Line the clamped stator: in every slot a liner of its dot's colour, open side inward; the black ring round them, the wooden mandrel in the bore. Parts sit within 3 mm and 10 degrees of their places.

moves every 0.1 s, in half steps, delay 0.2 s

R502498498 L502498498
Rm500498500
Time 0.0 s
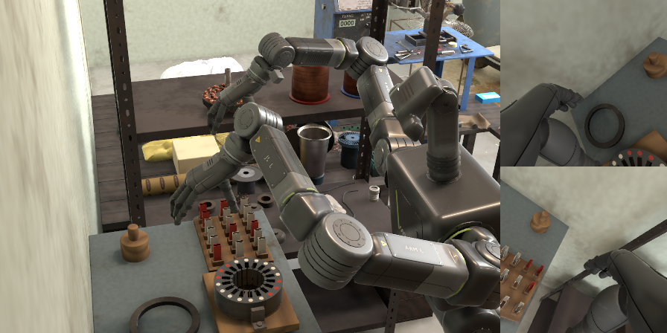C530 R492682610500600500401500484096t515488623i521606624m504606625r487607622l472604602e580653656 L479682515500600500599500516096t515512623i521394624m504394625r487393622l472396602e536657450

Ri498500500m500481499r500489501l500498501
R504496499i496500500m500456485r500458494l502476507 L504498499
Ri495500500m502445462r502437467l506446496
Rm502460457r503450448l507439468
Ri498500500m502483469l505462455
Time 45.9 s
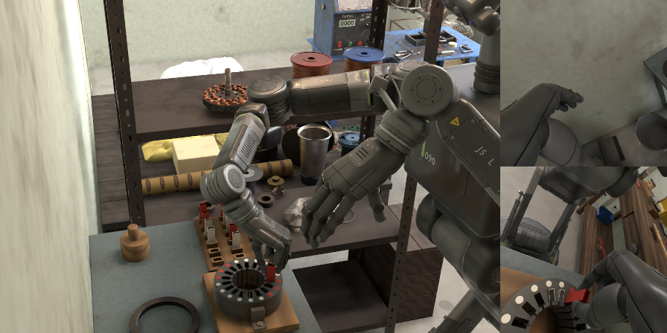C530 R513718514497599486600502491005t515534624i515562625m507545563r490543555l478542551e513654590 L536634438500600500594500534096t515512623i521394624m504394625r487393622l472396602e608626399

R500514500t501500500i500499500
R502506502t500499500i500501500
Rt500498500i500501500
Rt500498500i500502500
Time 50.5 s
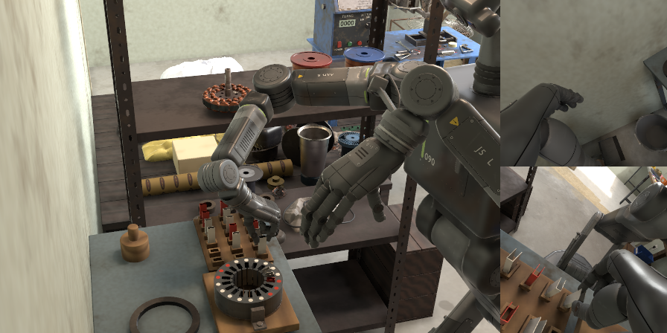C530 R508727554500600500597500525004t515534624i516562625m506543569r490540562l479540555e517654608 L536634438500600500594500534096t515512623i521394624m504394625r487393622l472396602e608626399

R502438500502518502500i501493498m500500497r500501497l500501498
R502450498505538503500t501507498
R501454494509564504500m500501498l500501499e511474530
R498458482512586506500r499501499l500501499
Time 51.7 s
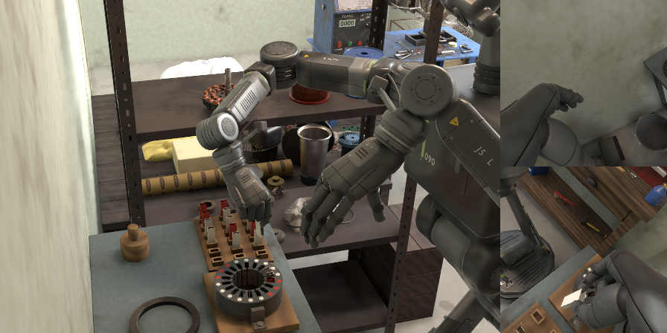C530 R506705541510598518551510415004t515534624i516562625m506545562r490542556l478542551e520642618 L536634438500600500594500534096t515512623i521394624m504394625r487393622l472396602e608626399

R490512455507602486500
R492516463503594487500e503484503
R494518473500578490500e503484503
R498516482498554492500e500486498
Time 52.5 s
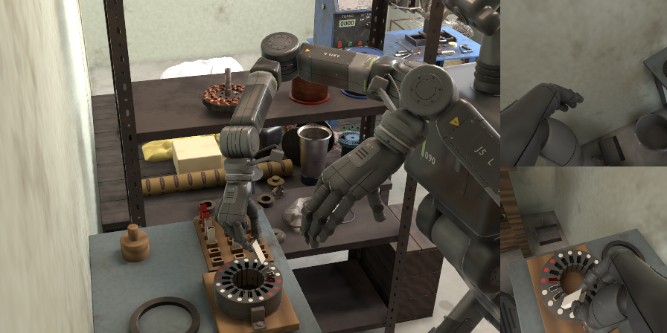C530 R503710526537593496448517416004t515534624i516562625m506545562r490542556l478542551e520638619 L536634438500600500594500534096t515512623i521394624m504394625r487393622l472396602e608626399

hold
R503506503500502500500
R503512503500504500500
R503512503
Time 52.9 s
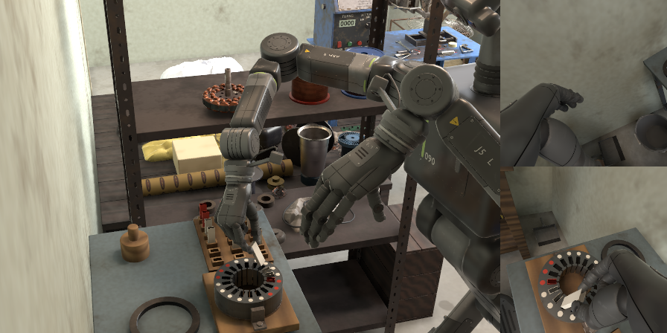C530 R503710525537593496447517417004t515534624i516562625m506545562r490542556l478542551e520638619 L536634438500600500594500534096t515512623i521394624m504394625r487393622l472396602e608626399

R500506502
R498504500500500500500
R496502499
R496502499502500502500
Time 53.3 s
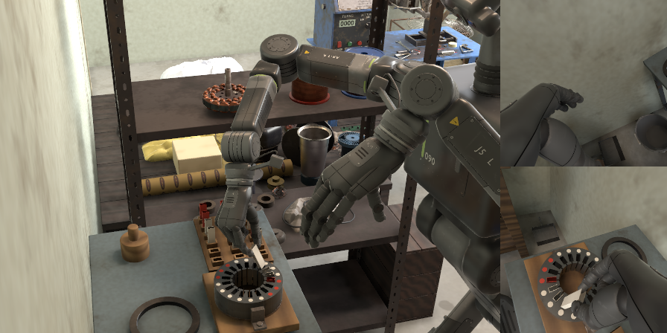C530 R503713525537593495446517418004t515534624i516562625m506545562r490542556l478542551e520639619 L536634438500600500594500534096t515512623i521394624m504394625r487393622l472396602e608626399

R498500498503500505500
R510500500503504520500
R525498501502504536500e505468505
R535500502502504545500e504480509
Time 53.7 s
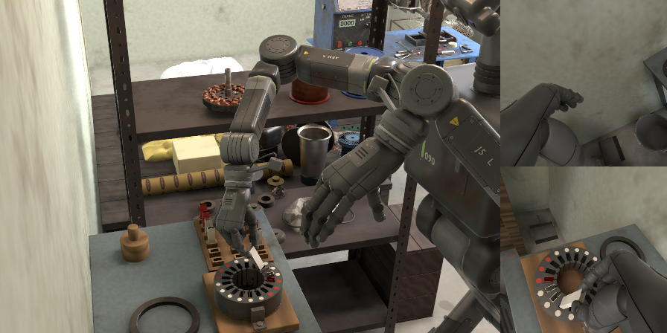C530 R502714525534594497445517418004t515534624i516562625m506545562r490542556l478542551e520639618 L536634438500600500594500534096t515512623i521394624m504394625r487393622l472396602e608626399

R537500500500502547500e505514513 Le498500500
R529500500499502539500
R514500499499502523500
hold
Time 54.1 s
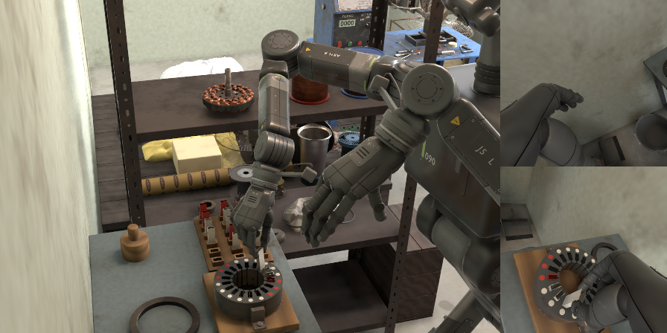C530 R507714525506600497441501419004t516534624i516562625m506545562r490542556l478542551e521636620 L536634438500600500594500534096t515512623i521394624m504394625r487393622l472396602e608626399

hold
hold
R500510502
R500522502
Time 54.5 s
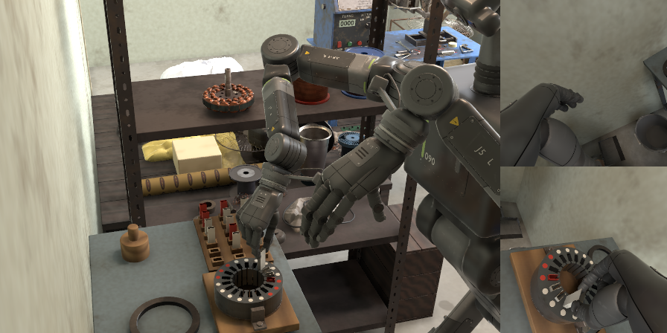C530 R508714525499600497440497420004t515534624i516562625m506545562r490542556l478542551e521639620 L536634438500600500594500534096t515512623i521394624m504394625r487393622l472396602e608626399

R502534502
R502536502t501505499i501495499
R502526502t500502500i500498500
R500514500t500499500i500501500
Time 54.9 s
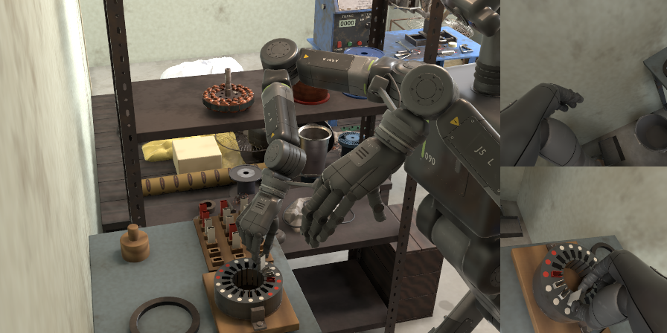C530 R508719525499600497440497420004t516534624i516562625m506545562r490542556l478542551e521642620 L536634438500600500594500534096t515512623i521394624m504394625r487393622l472396602e608626399

Rt500499500
Rt500498500i500502500
R502498502t500498500i500502500
Rt500497500i500503500
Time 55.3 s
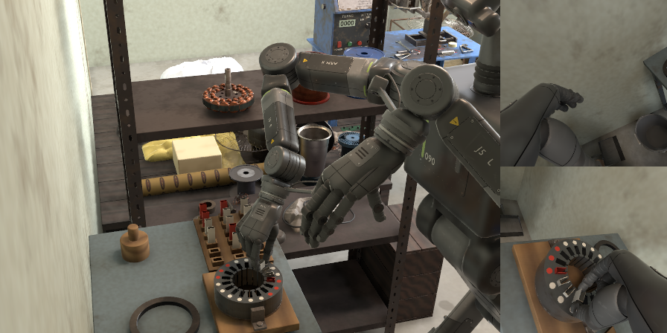C530 R507722525499600497440497420007t515532624i516563625m506545562r490542556l478542551e520645619 L536634438500600500594500534096t515512623i521394624m504394625r487393622l472396602e608626399

Rt500496500m500499505r500499504l500500502
R500494502l500500503
R500482502m500499505r500499504
R496466511500508500500i499500500m500499503r500499503
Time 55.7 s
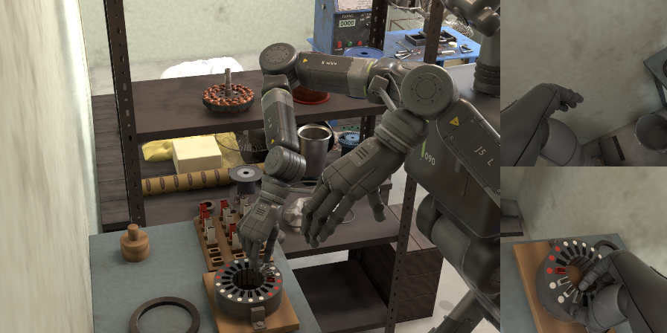C530 R508722525499600497440497420011t515529624i516566626m506544565r490541558l478542552e520645619 L536634438500600500594500534096t515512623i521394624m504394625r487393622l472396602e608626399

R488456538500522500500t500499500m500499503r500499503l501498503
R475458569502538500500m500499503r500499503l500498503e530478553
R462474603502548500500m500500502l500499502e547484569
R454490621502554500500m500500502r500500502l500500502
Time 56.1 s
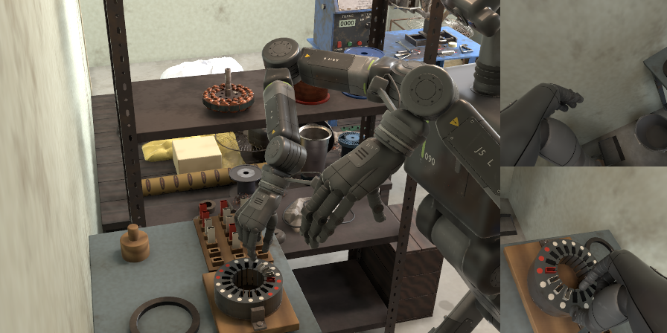C530 R506716529499600497433498426012t515527624i515567626m506542570r490540563l479541556e522642622 L536634437500600500594500534096t515512623i521394624m504394625r487393622l472396602e608626399

R454498621502552500500m500500502r500500502l501499503
R459504608502546500500
R465512590502540500500m500501502
R471520572502532500500
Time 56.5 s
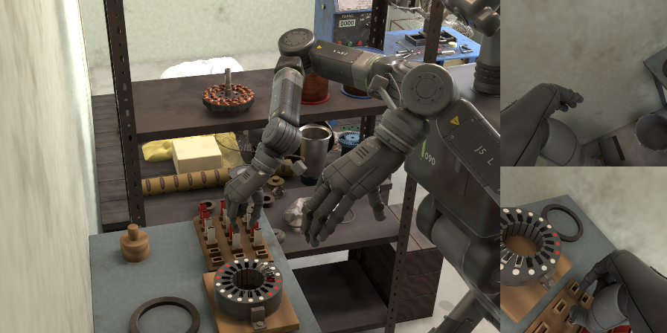C530 R497714552499600499411499454013t515527624i515567626m507542572r490540565l479539559e533641637 L536634438500600500594500534096t515512623i521394624m504394625r487393622l472396602e608626399

R478526554502524500500
R486528538502516500500m500501501
R493522522502508500500
R496514511
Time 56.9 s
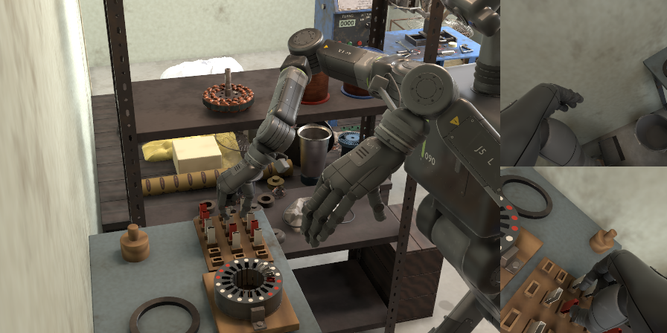C530 R491719566500600500404499473013t515527624i515567626m507543573r491540566l479539560e540643643 L536634438500600500594500534096t515512623i521394624m504394625r487393622l472396602e608626399

hold
R500500502
hold
hold
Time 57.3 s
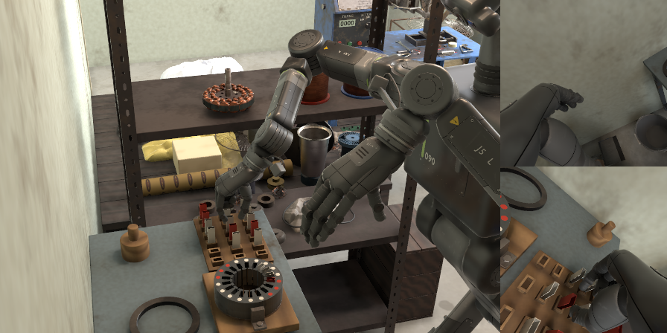C530 R491721568500600500403500475013t515527624i515567626m507544574r491540566l479539560e540644644 L536634438500600500594500534096t515512623i521394624m504394625r487393622l472396602e608626399

hold
hold
R500498498
hold
R500498498
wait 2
R502518500e492502492
R502536500t500502500i500496500e487504489
